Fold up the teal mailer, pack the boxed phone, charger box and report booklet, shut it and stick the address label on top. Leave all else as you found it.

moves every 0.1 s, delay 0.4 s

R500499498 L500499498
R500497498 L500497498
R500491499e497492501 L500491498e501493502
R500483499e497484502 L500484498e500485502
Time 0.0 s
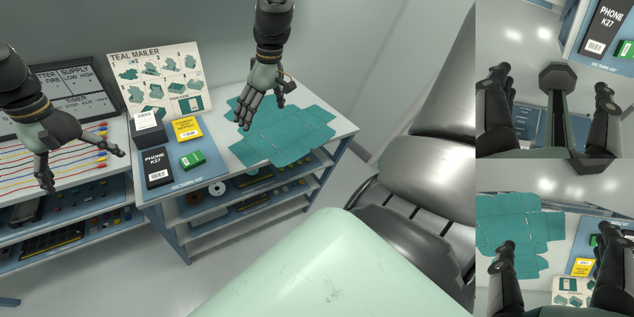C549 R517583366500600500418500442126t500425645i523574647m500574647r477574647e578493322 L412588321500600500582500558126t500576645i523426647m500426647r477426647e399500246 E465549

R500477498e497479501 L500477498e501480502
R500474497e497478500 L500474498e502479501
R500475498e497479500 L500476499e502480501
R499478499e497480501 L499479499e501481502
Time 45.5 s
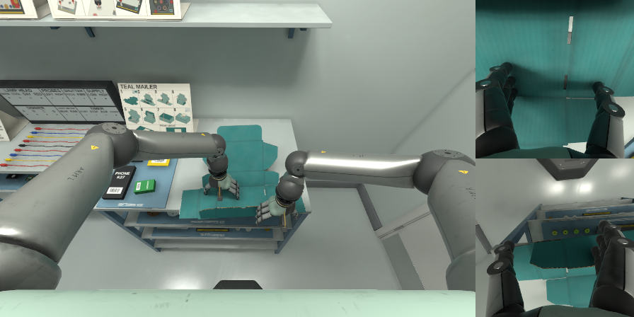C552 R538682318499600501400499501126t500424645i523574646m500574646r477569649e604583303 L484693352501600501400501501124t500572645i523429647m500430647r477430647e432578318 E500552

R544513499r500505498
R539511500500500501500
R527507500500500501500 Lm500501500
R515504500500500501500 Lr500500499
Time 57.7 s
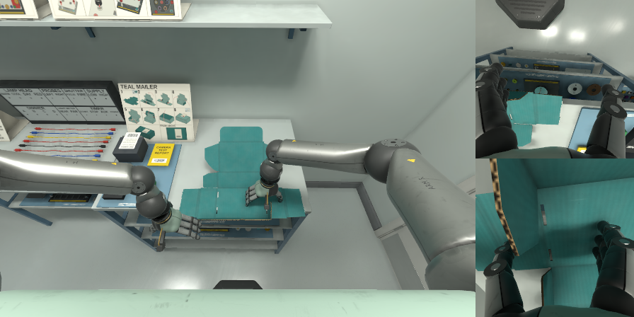C552 R529694344499600500400499503126t500427645i523571646m500571646r477571646e585584312 L444683307503600500400503501126t500585639i523417642m500417641r477417641e382568296 E500552

L501499500
Rm500497501
hold
Rt500507502r500497501 L502499500
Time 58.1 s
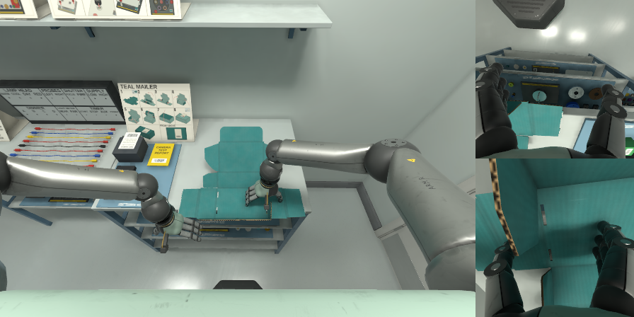C552 R529693344500600501400500503126t500427645i523571646m500571646r477571646e584584312 L444690307504600500400504501126t500585639i523417642m500417641r477417641e383572296 E500552

L502499501
hold
Ri500497501r500496501
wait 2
Rt500508503m500496502 L502499514500499501500
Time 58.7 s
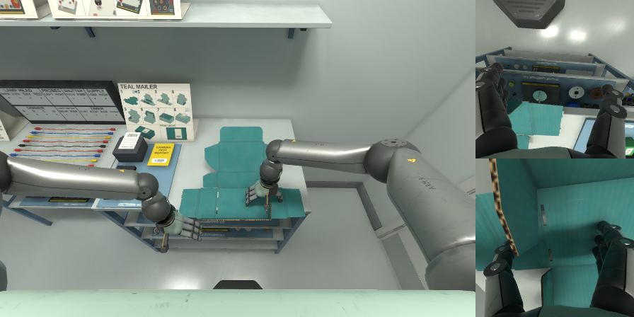C552 R529693344499600501400499503126t500427645i523571646m500571646r477571646e584584312 L444690308504600500400504501126t500585639i523417642m500417641r477417641e383572296 E500552

Ri500497502 L503499529500498502500
L507499536
Rt500509503 L511499537
Ri500496501 L516500535e526498520
L520501534e530500521
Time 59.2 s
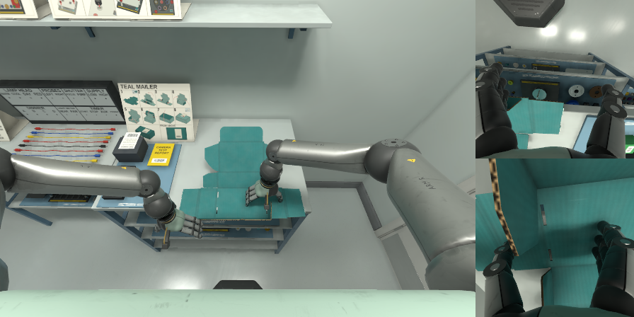C552 R529693344499600501400499503126t500427644i523571646m500571646r477571646e585584312 L445690312503600501400503500126t500585639i523417642m500417641r477417641e384572298 E500552

L522501533
L524501529r500499499
Rt500509503m500495501 L527499520
L530498510i500499499
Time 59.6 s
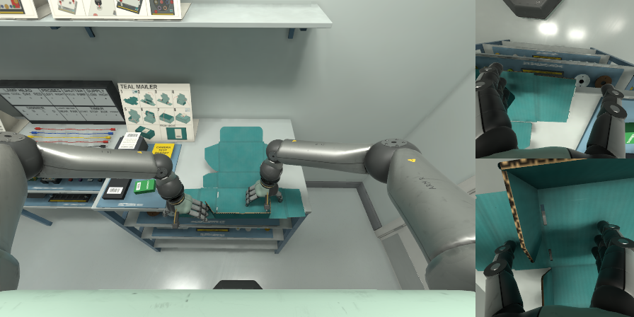C552 R529693344499600500400499503126t500427645i523571647m500571647r477570646e585584312 L450690328502600500400502500126t500585639i523417642m500417641r477418642e393572304 E500552

L530500498i500497498
Rt500510503r500498501 L527503489i500496498
Ri500496501 L519506484i500496498
L511506485i500496498
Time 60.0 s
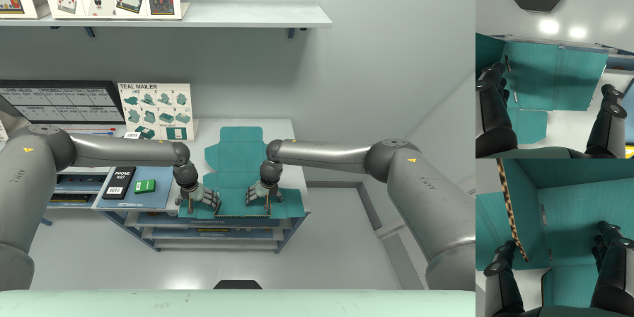C552 R529693344499600501400499503126t500427645i523571647m500571647r477570646e585584312 L461690339502600500400502500126t500585639i523420643m500417641r477417641e404573311 E500552

L505504490
Ri500495502 L499501497500499500500
Rt500510503 L484495505500493500500
L469490510500487500500e478490494
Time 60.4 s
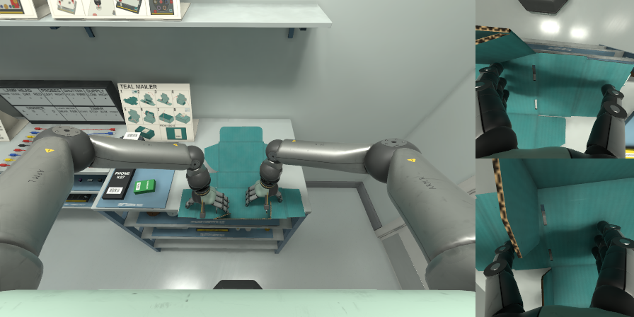C552 R528693344500600501400500503126t500427645i523571646m500571646r477570647e584584312 L470692334502600500400502500126t500585639i523417642m500417641r477417641e411576313 E500552

Rr500498502 L463492505499484500500i500501500
L464496498499483500500i500502501
Ri500494502m500495502 L466499501500483500500
Rr500498501 L467499511500482499500
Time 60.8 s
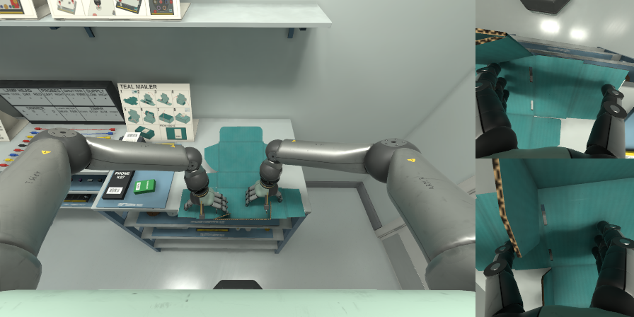C552 R528693344500600501400500503126t500428645i523571646m500571646r477570646e584584312 L466691334502600501400502492126t500585639i523415640m500417641r477417641e409577312 E500552

L469500517499482498500
Rr500498500 L471500519499483498500
L477500523500483498500e496499498
Rt500510503m500497501 L484501526500483499500
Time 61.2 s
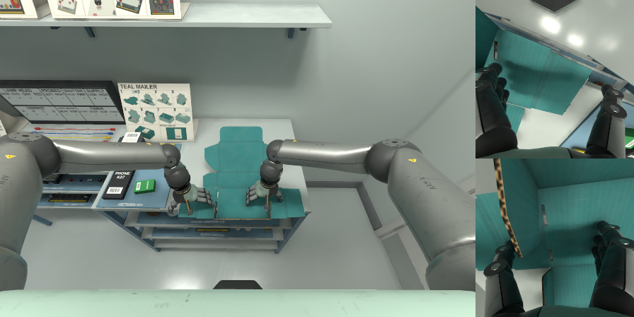C552 R529693344499600501400499503124t500428645i523571647m500570647r477570648e585584312 L451689336502600500406502467126t500585639i523417641m500417641r477417641e398574307 E500552

L492501530499483498500
L498500535499485498500
L501500541500491499500
Rr500499500 L505500544500496500500
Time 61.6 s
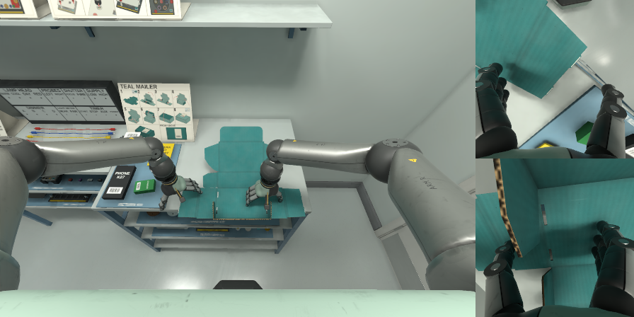C552 R529693344499600501400499503124t500428645i523570647m500570647r477570647e585584312 L440689346506600500418505443126t500585639i523417641m500417641r477417641e392574303 E500552

Rm500498501 L514500531
L522499513
L517499486e499500499
Ri500495501 L509498467501501500500e478496491
